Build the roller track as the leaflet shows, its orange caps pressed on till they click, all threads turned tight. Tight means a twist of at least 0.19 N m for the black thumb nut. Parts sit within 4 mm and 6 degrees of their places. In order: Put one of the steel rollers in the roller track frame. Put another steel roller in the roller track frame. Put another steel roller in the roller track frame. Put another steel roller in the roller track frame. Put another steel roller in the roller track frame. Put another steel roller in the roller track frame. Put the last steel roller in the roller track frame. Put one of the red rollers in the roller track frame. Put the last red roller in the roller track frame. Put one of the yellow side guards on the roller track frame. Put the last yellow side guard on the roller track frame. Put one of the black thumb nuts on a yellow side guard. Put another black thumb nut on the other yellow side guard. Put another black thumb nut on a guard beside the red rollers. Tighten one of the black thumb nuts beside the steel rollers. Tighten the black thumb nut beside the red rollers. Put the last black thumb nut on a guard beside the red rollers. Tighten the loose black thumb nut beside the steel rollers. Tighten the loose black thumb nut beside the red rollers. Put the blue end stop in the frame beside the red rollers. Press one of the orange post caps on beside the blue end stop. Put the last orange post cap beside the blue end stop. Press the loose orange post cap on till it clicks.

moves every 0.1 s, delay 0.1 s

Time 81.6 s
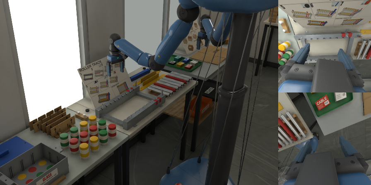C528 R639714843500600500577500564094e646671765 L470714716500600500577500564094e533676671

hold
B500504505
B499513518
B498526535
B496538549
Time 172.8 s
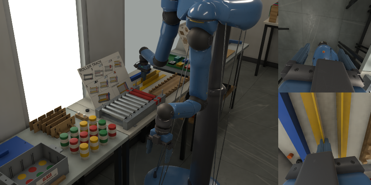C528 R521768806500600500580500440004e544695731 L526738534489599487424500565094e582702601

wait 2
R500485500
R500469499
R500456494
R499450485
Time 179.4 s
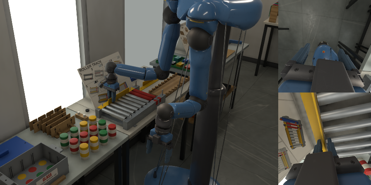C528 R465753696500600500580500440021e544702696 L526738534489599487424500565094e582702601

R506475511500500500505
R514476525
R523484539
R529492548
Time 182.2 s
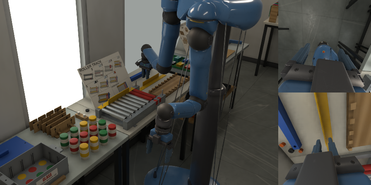C528 R524760791500600500579500438026e549701715 L526738534489599487424500565094e582702601

R500522501
R500517500
R500509500
hold
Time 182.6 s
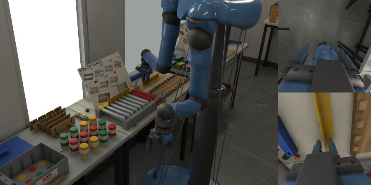C528 R524768791500600500579500439026e549701715 L526738534489599487424500565094e582702601

hold
R500499500500500500475
hold
R500500500
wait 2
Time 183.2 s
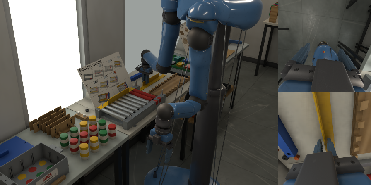C528 R524768791500600500579500439005e549701715 L526738534489599487424500565094e582702601

hold
hold
hold
R500484499
R498467498
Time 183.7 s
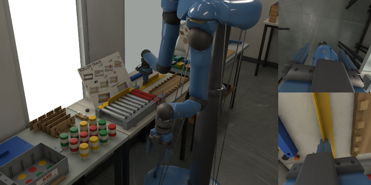C528 R524765791500600500579500439004e549701715 L526738534489599487424500565094e582702601

R492453497
R485445493
R474447486
R463457479
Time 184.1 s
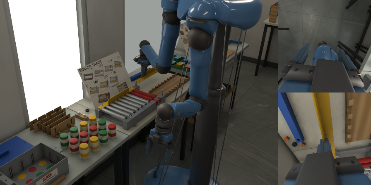C528 R517743787500600500579500438004e547701715 L526738534489599487424500565094e582702601

R455474472
R451488465
R454497458
R459501453500499500500
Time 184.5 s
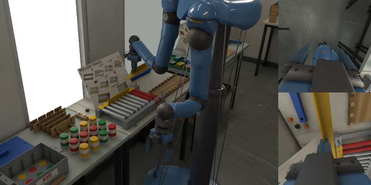C528 R497737773501600500579500438004e543701712 L526738534489599487424500565094e583702601

R466502448
R473501443
R483502440
R492502438
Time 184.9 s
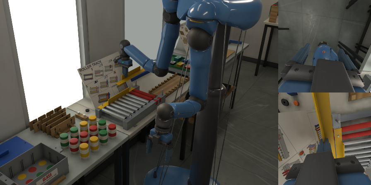C528 R484738749501600500579500439004e545702704 L526738534489599487424500565094e583702601

R501502437
R508502437
R514502438500499500500
R518502439
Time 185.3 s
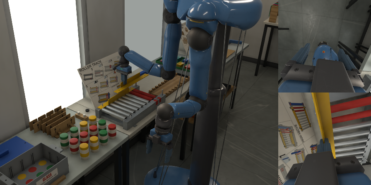C528 R486739722500600501580500439004e558703695 L526738534489599487424500565094e583702601

R520503440
R522503441
R524503442
R524503442
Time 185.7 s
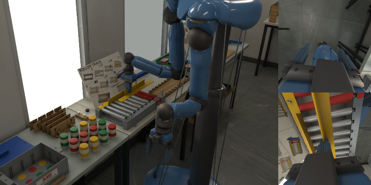C528 R494740695500600501580501440004e571701697 L526738534489599487424500565094e583702601

R523504442499499500500
R521506444
R516507454
R510507467
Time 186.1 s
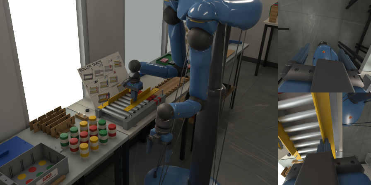C528 R502743672499600500580501440004e573701705 L526738534489599487424500565094e582702601

R505505482
hold
hold
hold
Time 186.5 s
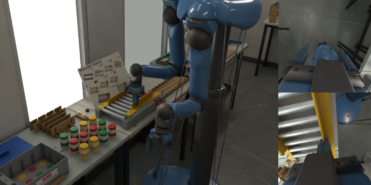C528 R503744667500600500580500440004e572701706 L526738534489599487424500565094e582702601

R501502500
R500505500501500499500
R500506500
R500504500
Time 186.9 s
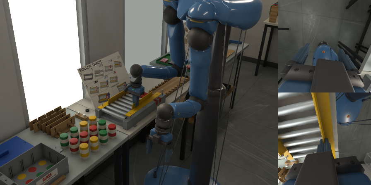C528 R503746667500600500580500440004e572701706 L526738534489599487424500565094e582702601

R500502500
R500501500
hold
hold
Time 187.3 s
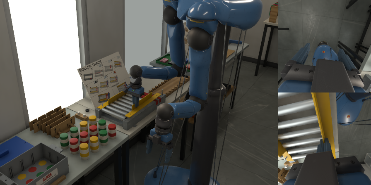C528 R503747667500600500580500440004e572701706 L526738534489599487424500565094e582702601

hold
R501500500
R501501500
R501503500
R500504501
R501505501
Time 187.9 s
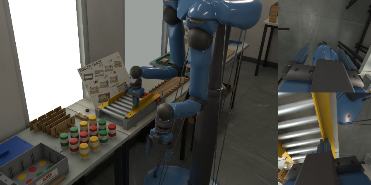C528 R503748667500600500580500440004e572701706 L526738534489599487424500565094e582702601

R500505500
R500504500
R501504500
R501504500
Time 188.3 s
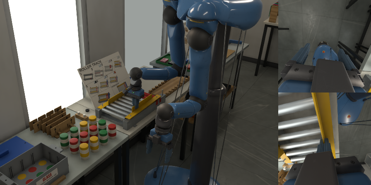C528 R503751667500600500580500440004e572701706 L526738534489599487424500565094e582702601

R501504500
R500504500
R500504500
hold
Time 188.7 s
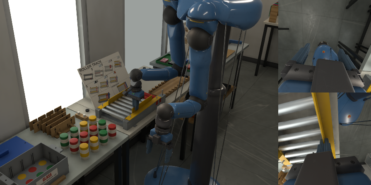C528 R503753667500600500580500440004e573701706 L526738534489599487424500565094e582702601

hold
R500499500
hold
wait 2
R500500500500500500517
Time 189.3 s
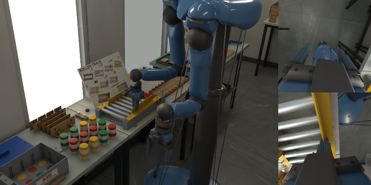C528 R503753667500600500580500440004e572701706 L526738534489599487424500565094e582702601

hold
hold
hold
hold
hold
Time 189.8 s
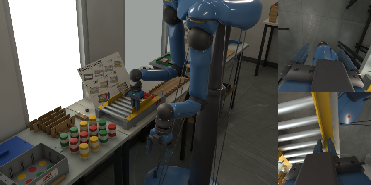C528 R503753667500600500580500440021e572701706 L526738534489599487424500565094e582702601

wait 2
R499486501500498500500
R496474502500494500500
R489477502500488500500
R483486502500481500524
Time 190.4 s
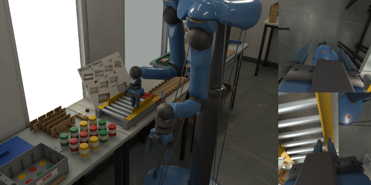C528 R502746668500600500584500446021e570701704 L526738534489599487424500565094e582702601

R477495502500475500500
R473501502500472500500
R471503500500470500500
R470503498500470500500
